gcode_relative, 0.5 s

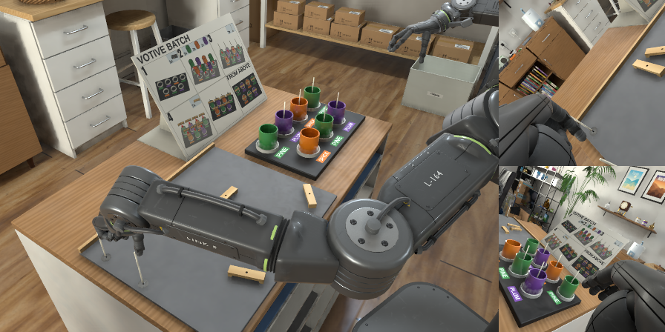R 520 -255 187, -3 44 -90, 59 73 34, 81, tips 13 -10 103, 18 89 104, 3 90 105, -11 90 102, -24 88 86. L 362 700 130, 0 0 -100, -99 -10 0, 21, tips 13 -16 104, 12 -63 106, 6 -36 62, -8 -34 55, -18 -33 50. Base. Camera -129 807 662, 63 -46 -62, -59 -81 1

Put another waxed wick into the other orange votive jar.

T2 G91 G1 X0.6 Y-1.5 Z0.0 A0.0 B0.0 C0.0 S21.1
